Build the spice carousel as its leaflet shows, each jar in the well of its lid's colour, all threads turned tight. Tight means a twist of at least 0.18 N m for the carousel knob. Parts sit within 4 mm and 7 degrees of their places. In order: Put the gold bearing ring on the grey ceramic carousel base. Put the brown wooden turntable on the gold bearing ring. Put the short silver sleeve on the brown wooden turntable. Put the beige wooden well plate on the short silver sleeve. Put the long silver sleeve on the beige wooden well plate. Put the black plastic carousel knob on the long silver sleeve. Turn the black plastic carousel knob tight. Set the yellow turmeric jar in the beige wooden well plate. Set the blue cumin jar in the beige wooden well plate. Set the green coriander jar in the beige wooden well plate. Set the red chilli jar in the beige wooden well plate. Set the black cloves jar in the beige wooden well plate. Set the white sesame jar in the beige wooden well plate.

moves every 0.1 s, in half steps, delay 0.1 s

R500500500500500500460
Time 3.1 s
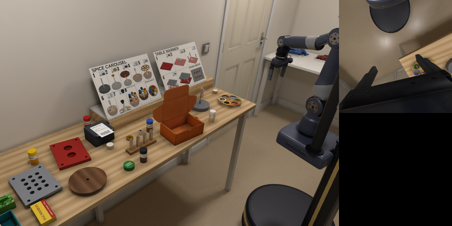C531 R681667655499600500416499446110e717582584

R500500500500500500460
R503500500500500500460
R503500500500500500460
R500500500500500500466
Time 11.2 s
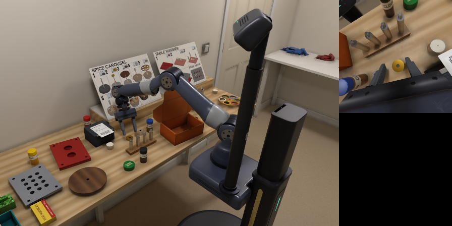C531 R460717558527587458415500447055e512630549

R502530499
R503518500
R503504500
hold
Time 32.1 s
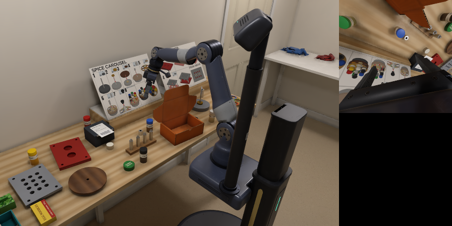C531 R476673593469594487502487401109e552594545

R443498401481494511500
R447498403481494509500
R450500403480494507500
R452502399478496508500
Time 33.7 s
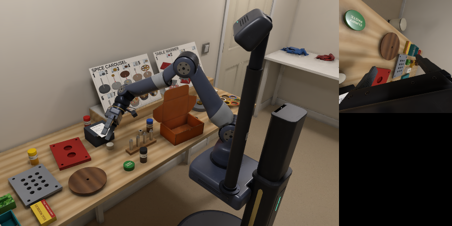C531 R437687504465560428504424435109e526604529

R478564447471516482500
R483562465474516483500
R487554479478516484500
R492540491485512489500
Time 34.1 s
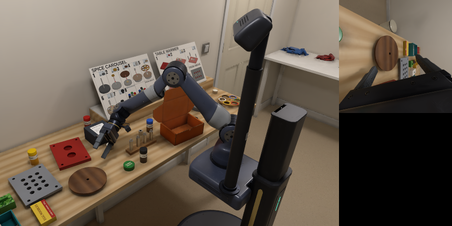C531 R432700494465550421488414451109e515614527

R497520497493508495500
hold
R503498500500500500500
hold
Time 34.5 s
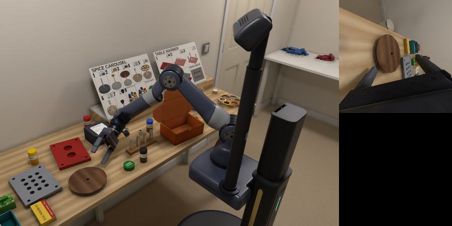C531 R431705493462547420480412457109e512618528

hold
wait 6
R504498502
hold
hold
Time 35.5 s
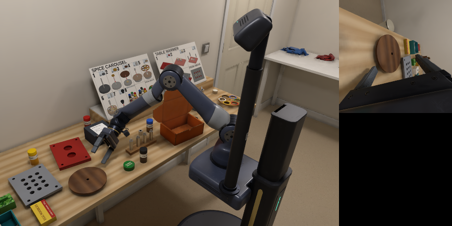C531 R431705493463547420480412457109e512619528

hold
R500508497
R498518491
R497522487
R495518486
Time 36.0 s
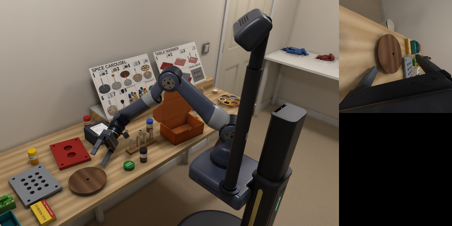C531 R431708492463547420480412457109e511620527

R494512484
R495508486
R495504486
R494500484
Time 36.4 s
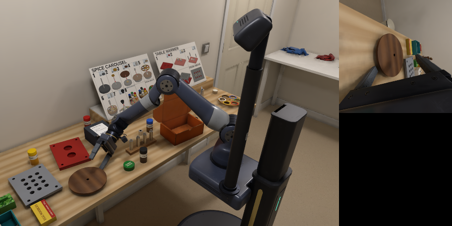C531 R429711488463547420480412457109e508623526

R495498483
R497498487
R498498491500500500500
hold
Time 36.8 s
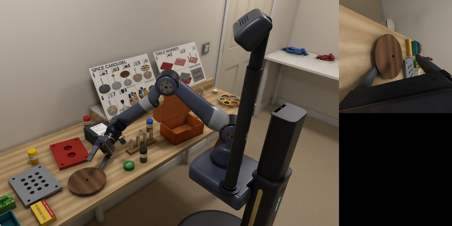C531 R427711485463547420480412457109e508623524

hold
hold
hold
R511486519
R519474537
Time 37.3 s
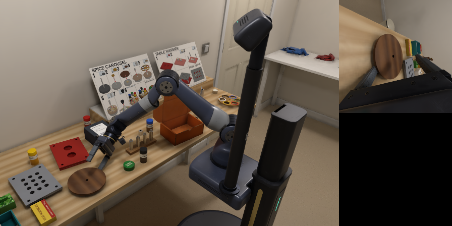C531 R427711485463547420480412457109e508623524

R521468540
R519474534
R511484519
hold
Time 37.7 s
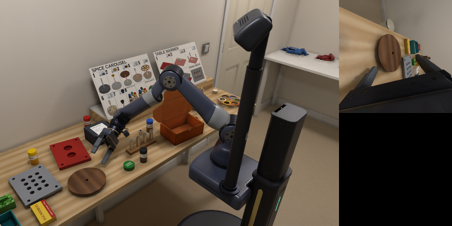C531 R431706493462547420480412457109e512619528

hold
hold
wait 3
R498508489
R492518478
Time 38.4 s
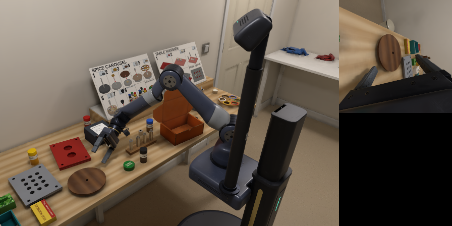C531 R431706493463547420480412457109e512618528

R490520477
R494518481
R497514484
R495508486
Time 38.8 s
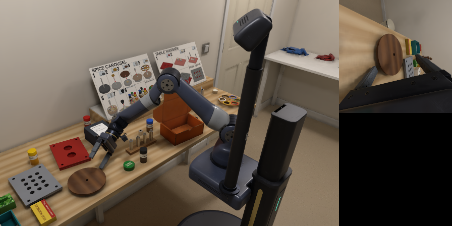C531 R429710489463547420480412457109e509622526

R494502487
R494500484
R495498486
R497498487
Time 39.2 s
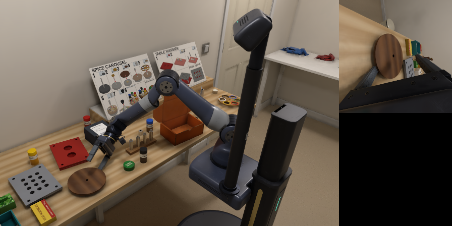C531 R427711485463547420480412457109e508623524

R499498493
hold
hold
R503498500
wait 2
R510486518
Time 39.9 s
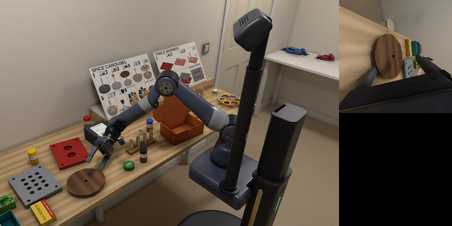C531 R427711484463547420480412457109e507624523

R519474534
R521468540
R519472534
R511484519
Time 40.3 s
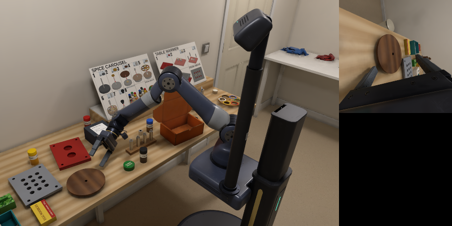C531 R430706491462547420480412457109e510620526

hold
hold
hold
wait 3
R496508490498500501500
